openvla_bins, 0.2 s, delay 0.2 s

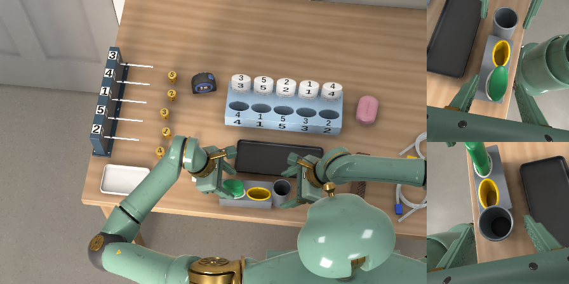R 192 126 1750, -53 33 78, 8 -90 43, 80. L 43 108 1724, 54 40 74, -8 90 -43, 58. Camera 1711, -3 -43 -90

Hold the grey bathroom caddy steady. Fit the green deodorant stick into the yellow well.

126 130 131 128 128 128 185 130 129 131 128 128 128 134
